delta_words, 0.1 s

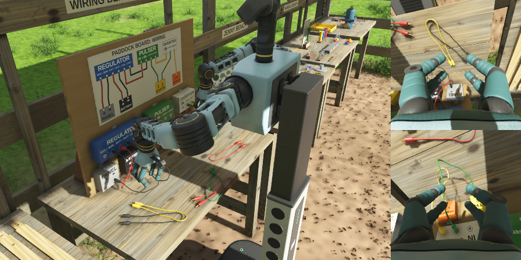R 35 775 1572, -3 100 5, -79 0 -61, 35, tips 19 -26 131, 19 25 131, -19 25 131, -19 -25 131. L -187 756 977, -5 100 4, -70 0 -72, 35, tips 19 26 131, 19 -26 131, -19 -26 131, -19 26 131. Base. Camera 992, -1 49 87, 100 2 0

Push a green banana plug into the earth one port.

R right 8 down 32 near 75 tipnear 1 cw 15 open 1t500500500i500500500m500500500r500500500 L left 1 open 1t500500500i500500500m500500500r500500500 B500500500
